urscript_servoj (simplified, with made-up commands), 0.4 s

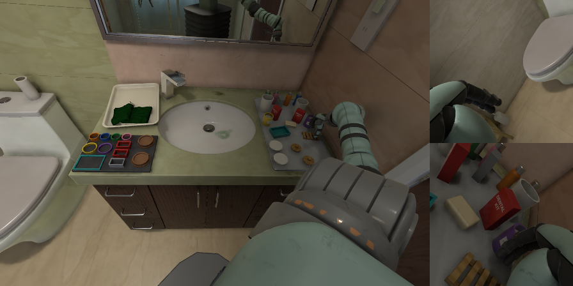R joints -14 49 56 60 68 -68 6, 163 -816 43, 0 0 -100, 62 -79 0, 52, tips 13 7 105, 18 71 106, 4 72 105. L joints 119 77 -146 135 -164 69 -67, 399 327 138, 0 0 -100, -87 -50 0, 81, tips 13 10 103, 18 -89 104, 3 -90 105. Torso joints 275. Base. Head -46 45. Camera 95 -60 601, 42 -51 -75, -72 -69 7
right: servoj([-0.2390, 0.8634, 0.9816, 1.0444, 1.1842, -1.1817, 0.1096])
right: rq_move(92)
right: set_thumb([0.013, 0.007, 0.105])
right: set_index([0.018, 0.071, 0.106])
right: set_middle([0.004, 0.072, 0.105])
left: servoj([2.0818, 1.3419, -2.5542, 2.3612, -2.8635, 1.1993, -1.1741])
left: rq_move(0)
left: set_thumb([0.013, 0.010, 0.103])
left: set_index([0.018, -0.089, 0.104])
left: set_middle([0.003, -0.090, 0.105])
set_torso([0.275])
set_base([0.000, 0.000, 0.0000])
set_head([-0.8062, 0.7837])

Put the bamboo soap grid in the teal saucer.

right: servoj([-0.2322, 0.8519, 0.9748, 1.0286, 1.1753, -1.1565, 0.0883])
right: set_index([0.018, 0.071, 0.105])
right: set_middle([0.004, 0.071, 0.105])
set_base([0.000, 0.000, 0.0003])
